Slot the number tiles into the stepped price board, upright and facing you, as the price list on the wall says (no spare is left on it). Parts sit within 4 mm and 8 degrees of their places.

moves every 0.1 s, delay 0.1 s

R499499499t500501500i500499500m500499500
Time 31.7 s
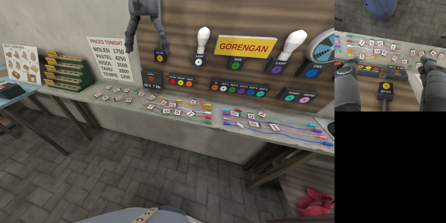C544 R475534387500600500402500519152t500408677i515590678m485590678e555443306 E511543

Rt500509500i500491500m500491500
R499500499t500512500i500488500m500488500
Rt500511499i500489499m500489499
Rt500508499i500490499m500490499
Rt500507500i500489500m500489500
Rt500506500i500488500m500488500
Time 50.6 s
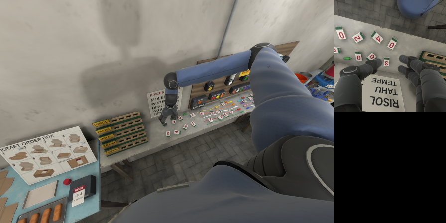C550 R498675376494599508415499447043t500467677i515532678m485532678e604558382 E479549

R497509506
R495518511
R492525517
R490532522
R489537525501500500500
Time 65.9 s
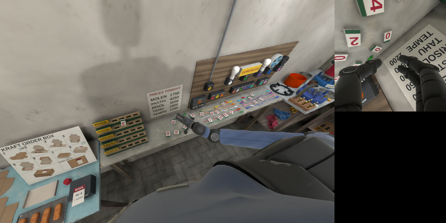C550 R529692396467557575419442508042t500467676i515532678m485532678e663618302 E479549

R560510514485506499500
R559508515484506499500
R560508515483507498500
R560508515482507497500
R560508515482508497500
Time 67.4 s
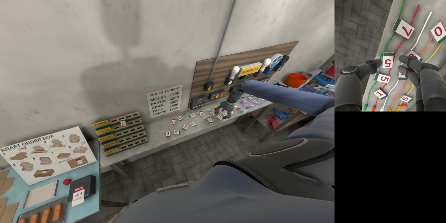C550 R625708417498600506438494578042t500467676i515532678m485532678e668584318 E479549

R509506501496502498500
R501505500
R498503499499500499500
R498501499
hold
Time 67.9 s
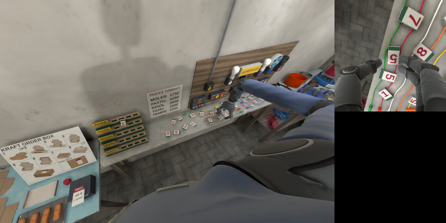C550 R630711418500600500440501580042t500467676i515532678m485532678e664590322 E479549

hold
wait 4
R499497499
hold
hold
R499498499
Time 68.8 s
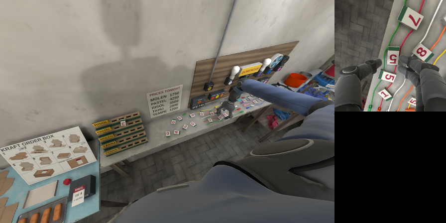C550 R629711418500600500440501580042t500467676i515532678m485532678e664590322 E479549

hold
R498499499
R496501501
R493503502
R494507501
R497510499t500502500i500498500m500498500
R500509499501500500500t500503499i500496499m500497499
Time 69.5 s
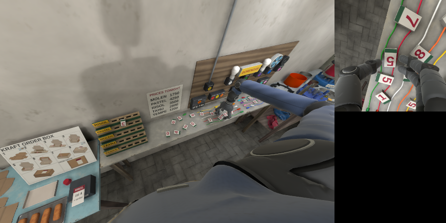C550 R627714419500600499440501580042t500467676i515532678m485532678e663593323 E479549

R500506499t500502500i500498500m500498500
R500502498t500504499i500496499m500496499
R499500498t500500501i500501501m500500501
Rt500502500i500498500m500498500
Rt500506499i500494499m500495499
Rt500512497i500490498m500491498
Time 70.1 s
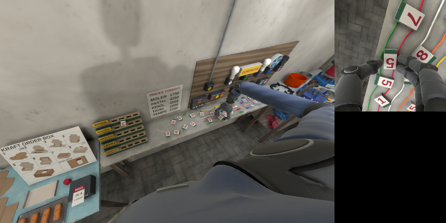C550 R627716419500600500440500580035t500470676i515528678m485528678e662594323 E479549

Rt500514496i500488497m500489497
Rt500513496i500489497m500490497
Rt500514496
Rm500490498
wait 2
R500497499
R499494498
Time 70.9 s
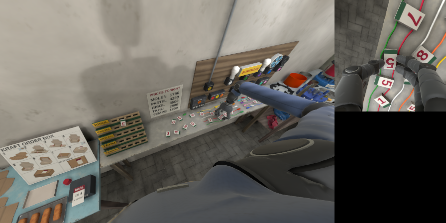C550 R628716419501600500440500580028t500474676i515525677m485525677e662594323 E479549

R496489498501499501500
R491484497502498500500
R480480495505495500500
R467480492509493501500
R454481489513490501500
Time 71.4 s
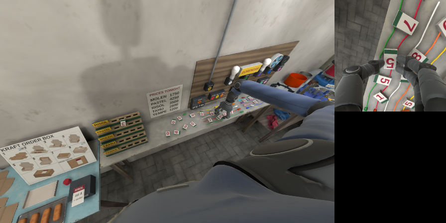C550 R623711418500600504437497578028t500474676i515525677m485525678e664590321 E479549

R443484486515488501500
R438485485516487502500
R438486485517487503500
R437486485518487503500
R438486484518487503500
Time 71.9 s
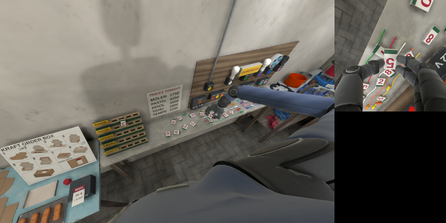C550 R595703413495595530423477559028t500474676i515525677m485525678e671581315 E479549

R438486484517487502500
R438486484517488502500
R437486484517488503500
R438485483517489503500
R439485483516489502500
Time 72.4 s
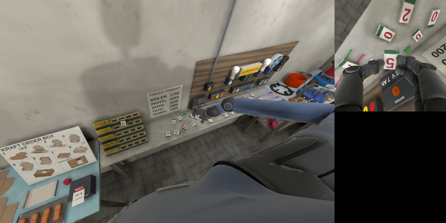C550 R562696405483582554413461531028t500474676i515525677m485525678e671585312 E479549

R439485483516490502500e492536493
R439484484515490502500e488543492
R439484483515490501500e484551489
R439484483515491501500e479558487
R439484483515492501500
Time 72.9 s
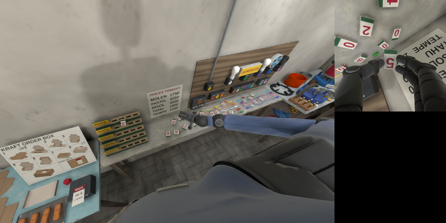C550 R529687397469565569411454503028t500474676i515525677m485525678e665606309 E479549

R440484483515493501500e466567485
R442484484515493500500e461564487
R443485484514494499500e456564485
R445486485513495499500e451563482
R446486485513497499500e448561480
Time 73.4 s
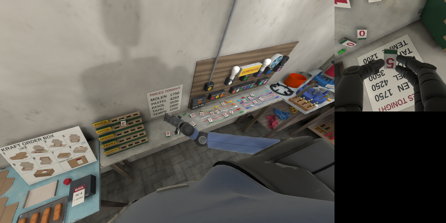C550 R498679389459547578412456480028t500474676i515525677m485525678e646641303 E479549

R448486485513498499500e445555481
R449485486513498498500e443550481
R449485487512499498500e441546481
R448485486512499498500e439541482
R447485485513500497500e436536482
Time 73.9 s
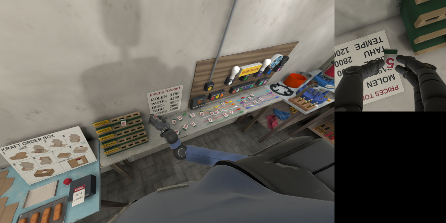C550 R471671382456531584413465467028t500474676i515525677m485525678e616670293 E479549

R446485485513501496500e434532483
R443485484514501496500e432527484
R440485483514502496500m500489496e431523486
R439485484514502495500
R438485486514502495500
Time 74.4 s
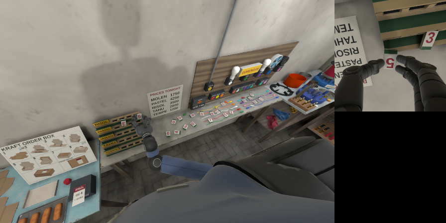C550 R442664375458512590410479461028t500474676i515525677m485525678e579687283 E479549

R444489489513502496500
R452492495511502497500e451503502
R466496500507502497500e466500508
R479499505504501498500e480499508
R490501506
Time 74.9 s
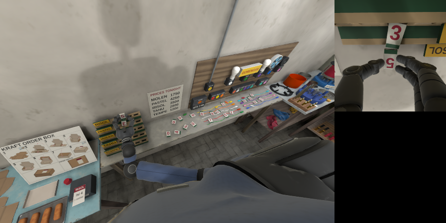C550 R416659371463496593407494463028t500474676i515525677m485525677e551691282 E479549

R495501504
R498500502
hold
R499499499
hold
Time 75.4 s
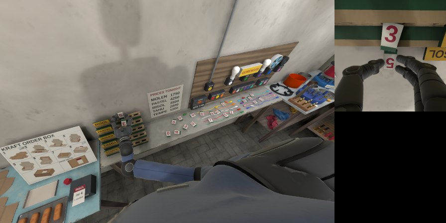C550 R413659374463495593407495463028t500474676i515525677m485525677e548691283 E479549

R499499499
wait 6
R500499498
hold
hold
hold
R499501499
R498503499
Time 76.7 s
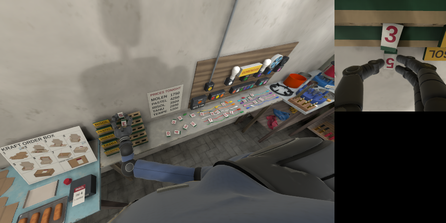C550 R413660374463495593407495462028t500474676i515525677m485525677e548691283 E479549

R498503498
R499503498
hold
R500502499
R499502499
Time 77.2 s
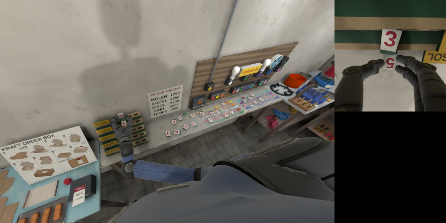C550 R413662374463495593407495462028t500474676i515525677m485525677e548691283 E479549

hold
R499502498
R499503498
R499504499
R500504499i500491498m500490497
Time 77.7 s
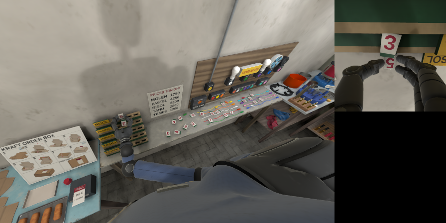C550 R412663374463495593407495463028t500474676i515525677m485524677e548691282 E479549

R500503498t500506498i500496499m500495499
Rt500499500i500500499m500501500
Rt500498500i500501500m500501500
Ri500502500m500502500
Ri500501500m500501500
hold
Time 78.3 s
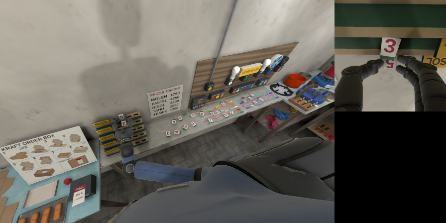C550 R412665374463495593407495463033t500471676i515526677m485527678e549691282 E479549

hold
hold
R500499496
R502499493
R507499490500499499500
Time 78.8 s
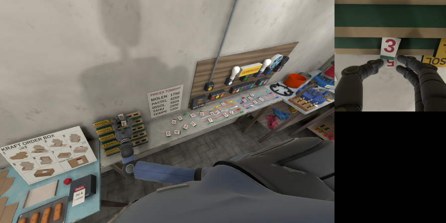C550 R413665373463495593407495462033t500472676i515527677m485527678e549691282 E479549

R513500487500497499500t500497500i500503500m500503500
R525503487499491499500t500496500i500504500m500504500e549499493
R535506489498486498500m500504500e572495487
R538507493498485497500i500503500e577491486
R535507497497486497500t500499501i500502501e572485499
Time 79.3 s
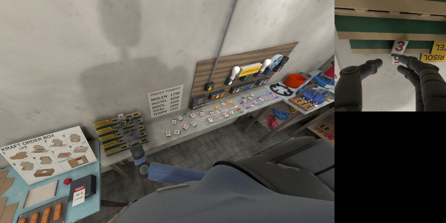C550 R425667368450499587413497450040t500468676i515530677m485531678e568691277 E479549

R531508500497486497500e571478518
R530508501496486496500
R531508503495486495500
R532507505493486495500
R532507506492487495500
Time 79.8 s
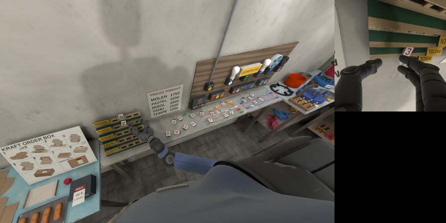C550 R441672368431510572428497431042t500467677i515532678m485531678e603679285 E479549

R532508507492488493500
R534509509490488491500
R536510511489489490500
R539511512487490489500
R543513515485491487500
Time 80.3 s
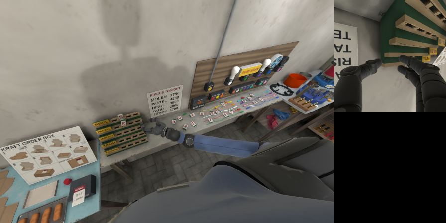C550 R458678372421531553442493419042t500467677i515532678m485531678e633653306 E479549

R548514518483492484500
R552516521481494481500
R554517522481496480500
R556517522481499480500e509451533
R556517521482501479500
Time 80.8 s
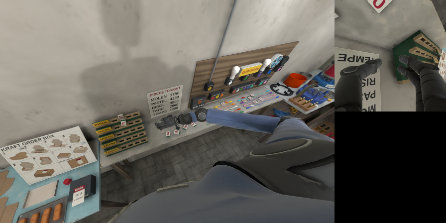C550 R485688381432566531447483417042t500467677i515532678m485531678e648620325 E479549

R556515520484502479500
R555516518485503480500
R556516517487504480500
R555516516488505480500
R556515516489506481500
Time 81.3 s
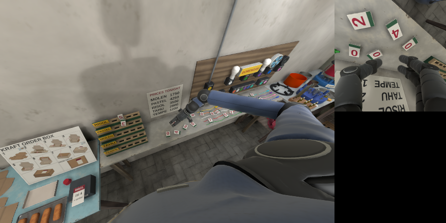C550 R516698391460591513436483425042t500467677i515532678m485531678e648606336 E479549

R555514515491506482500
R556515513493506482500
R554515512494506482500e491495513
R546514510495506485500e492488515
R536512508497505488500e493485515
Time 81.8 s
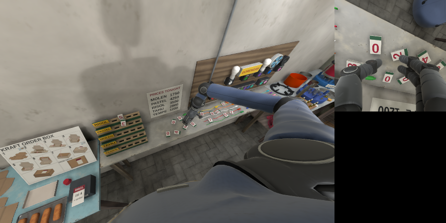C550 R546706398490599502425494434042t500467677i515532678m485531678e646602341 E479549

R523509505498503491500e494489512
R511506502e495494508
R503503500500501498500e497495505
R500501499e499496503
Re499498502
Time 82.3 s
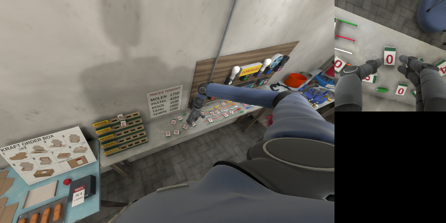C550 R556711400500600500422500438042t500467677i515532678m485531678e644597346 E479549

hold
hold
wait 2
R501501499
R502505500
R502508500
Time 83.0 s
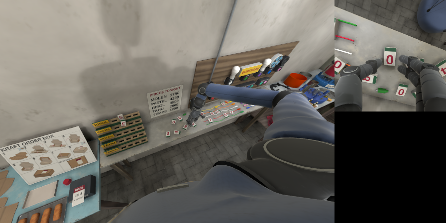C550 R556712400500600500422500438042t500467677i515532678m485531678e644596346 E479549

R500510499t500501500i500499500
R499509499t500505499i500497499m500498500
R499507499t500502500i500498500
Rt500505499i500496500m500497500
Rt500503500m500497500
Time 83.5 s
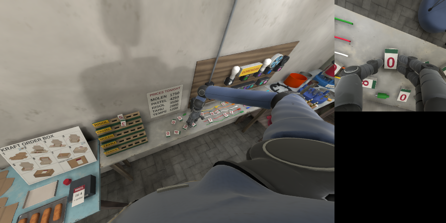C550 R556717400500600500422500438037t500470676i515530678m485530678e643598346 E479549

R500501498t500505500i500495500m500496500
Rt500504500m500496500
Rt500504500i500495500m500496500
Rt500501500i500499500m500501500
Rt500506498i500496499m500496499
Rt500512496i500491497m500492497
Rt500516494i500488496m500488496
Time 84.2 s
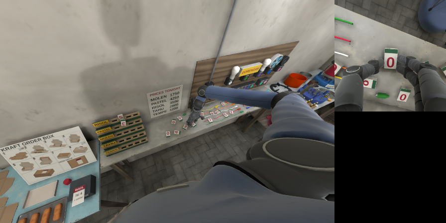C550 R556717400500600500422500438030t500474676i515527678m485527678e643598346 E479549

hold
Ri500489497m500489497
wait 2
R499498498
R499495498
R497489498
R492483497502499502500
R481478494505499505500
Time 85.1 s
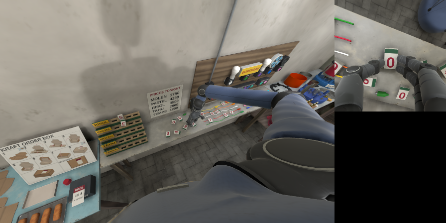C550 R555714400499600501422500438028t500475676i515526677m485526677e643598346 E479549

R470475492507498508500
R457472489510498511500
R449472487513498513500
R444475484516498516500e515496484
R443478482517497518500
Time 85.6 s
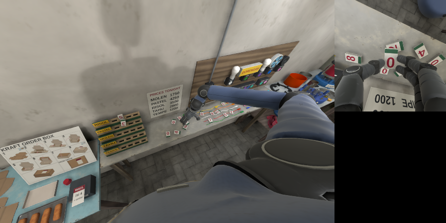C550 R535701396482597518424498435028t500475676i515526677m485526677e648595342 E479549

R449480481518498518500
R454482482518499518500
R458483483517500517500
R461482485517501516500
R462481486516502515500
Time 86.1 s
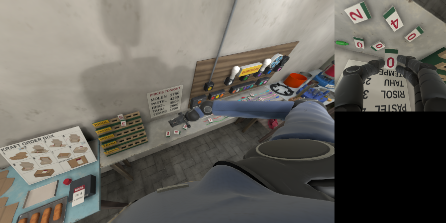C550 R508691388455578544426496432028t500475676i515526677m485526677e654598333 E479549

R461480487516502514500e498528484
R456480487516502513500
R453480486516503513500
R453481487515504512500
R455482488514505511500e462568483
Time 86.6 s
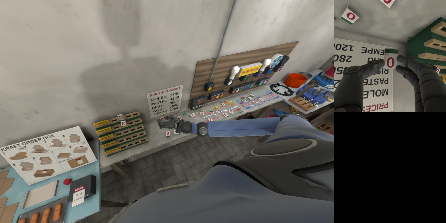C550 R485680382442552563425496434028t500475676i515526677m485526677e649617326 E479549

R456482488513506510500e454566486
R457483489512507509500e449564484
R458483490512507508500e446562480
R459484490511507508500
R460484491511508507500
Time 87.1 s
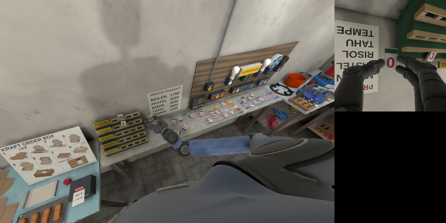C550 R463670377442528577419496441028t500475676i515526677m485526677e626651319 E479549

R461484491510508506500
R460485492510509506500e435544477
R458487493510509506500
R456487494509509505500e430532483
R456487496508509504500e431527484
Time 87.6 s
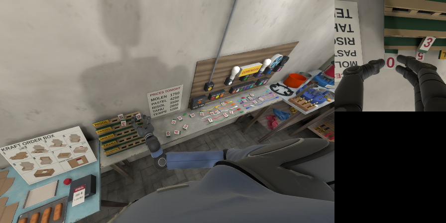C550 R443662374452508587412496452028t500475676i515526677m485526677e593676306 E479549

R457489501508508504500e434524476
R464494505506507503500e448517479
R477497507504504502500
R488499507
R495501506
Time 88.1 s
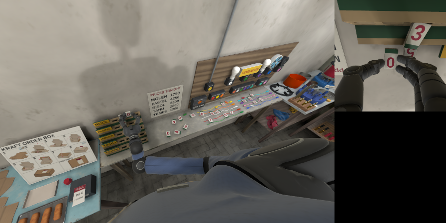C550 R426659377462496592408495462028t500475676i515526677m485526677e564686298 E479549

R498501503500500500500
hold
hold
hold
hold
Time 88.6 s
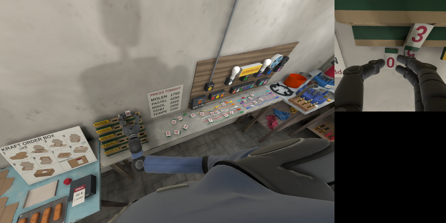C550 R425659378462496592408495462028t500475676i515526677m485526677e562686298 E479549

hold
R502498497
R506498494
R511499490
R516500488e515504483
R520502487e519506472
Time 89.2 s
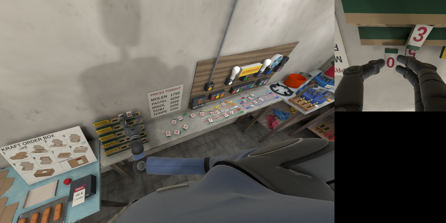C550 R429659376462496592408495462028t500475676i515526677m485526677e565686297 E479549

R522507487e523503476
R523511491
R520516496
R513517502
R507516507
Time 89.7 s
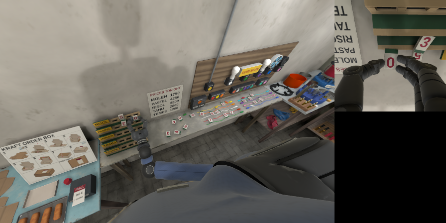C550 R440665372462496592408495462028t500475676i515526677m485526677e577687288 E479549

R501512507500501500500
R499507505
hold
R499500500
hold
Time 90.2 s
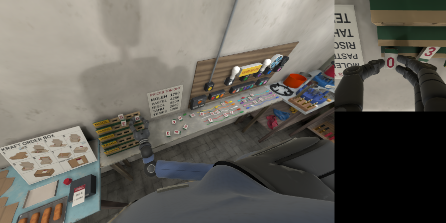C550 R441670375463496593407495463028t500475676i515526677m485526677e579686288 E479549

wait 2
R499499499
R498501500501500499500
R498503501
R499503500
R499502499
R499502498
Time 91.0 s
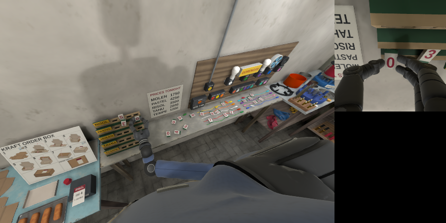C550 R440671376463495593407496463028t500475676i515526677m485526677e578686289 E479549

hold
R499501499
R499502499
R499504499
R500504499
